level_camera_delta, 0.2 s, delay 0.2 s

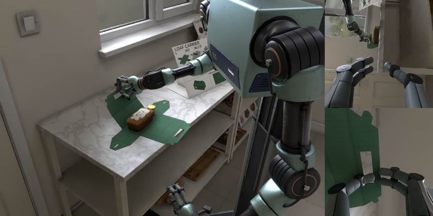R -211 613 1209, -79 42 44, -37 -91 21, 8, tips 0 -17 131, 12 9 131, -12 9 132. L 39 748 674, -44 0 90, 0 100 0, 24, tips 0 21 146, 12 -20 147, -12 -20 147. Base. Camera 748, 0 51 86, 100 -1 0

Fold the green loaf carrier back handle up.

R538478480517501530492t500515491i500488493m500487492 L500500500500500500501t500500500i500500500m500500500 B500500500
